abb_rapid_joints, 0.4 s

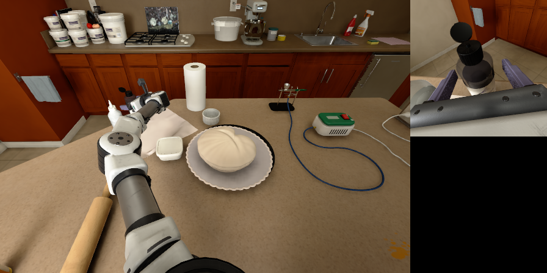R joints -39 93 108 49 -31 -64 86, 1007 360 1021, 50 79 -35, 85 -53 2, 89. Torso joints 678. Base. Head 0 42. Camera 254 0 1476, 74 0 -67, 0 -100 0
MoveAbsJ [-39.1,92.7,108.1,49.4,-31.2,-63.7,85.6], vmax, fine, tool0;
g_MoveTo 88.5;
Set_torso [677.8];
Set_base [0.0,0.0,0.0];
Set_head [0.0,41.9];

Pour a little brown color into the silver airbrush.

MoveAbsJ [-37.1,91.1,107.9,42.9,-31.2,-60.0,87.5], vmax, fine, tool0;
